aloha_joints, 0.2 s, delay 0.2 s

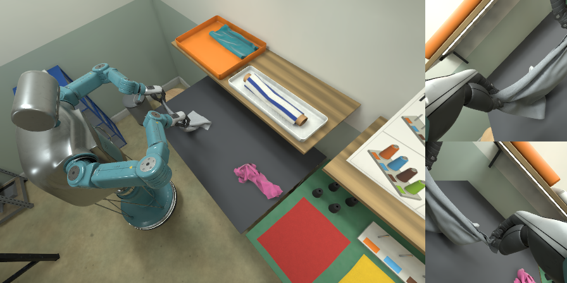R joints 114 45 -111 123 51 -66 85, 511 -155 222, 9 1 -100, 99 8 9, 0, tips 13 50 120, 22 51 124, 3 54 125. L joints 83 32 -76 118 40 -91 74, 512 81 221, 10 -1 -100, -99 8 -10, 0, tips 14 -43 124, 22 -54 126, 4 -48 126. Torso joints 299. Base. Camera 367 -798 1073, 21 47 -86, 79 -59 -13
[1.444, 0.553, -1.325, 2.052, 0.698, -1.584, 1.300, 0.00, 0.014, -0.043, 0.124, 0.022, -0.054, 0.126, 0.004, -0.048, 0.126, 1.983, 0.785, -1.939, 2.141, 0.888, -1.155, 1.485, 0.00, 0.013, 0.050, 0.120, 0.022, 0.051, 0.124, 0.003, 0.054, 0.125, 0.299, 0.000, 0.000, 0.000]

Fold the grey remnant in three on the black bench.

[1.425, 0.558, -1.335, 2.079, 0.691, -1.595, 1.315, 0.00, 0.020, -0.079, 0.105, 0.019, -0.027, 0.113, 0.005, -0.035, 0.118, 1.965, 0.791, -1.944, 2.173, 0.870, -1.171, 1.509, 0.00, 0.019, 0.073, 0.107, 0.019, 0.033, 0.114, 0.005, 0.043, 0.119, 0.299, 0.000, 0.000, 0.000]
